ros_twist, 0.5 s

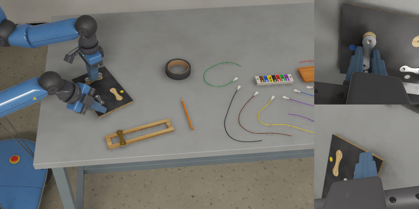R 568 -14 28, 61 22 -76, -33 -80 -50, 0. L 516 149 35, 0 0 -100, 58 -82 0, 15. Camera 796 -990 1126, -2 68 -74, 100 4 0

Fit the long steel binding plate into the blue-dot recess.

right_twist: {linear: {x: 0.000, y: 0.000, z: 0.000}, angular: {x: 0.00, y: 0.00, z: 0.00}}
right_gripper: {position: 0.000}
left_twist: {linear: {x: 0.001, y: 0.000, z: -0.016}, angular: {x: 0.00, y: 0.00, z: 0.00}}
left_gripper: {position: 0.011}
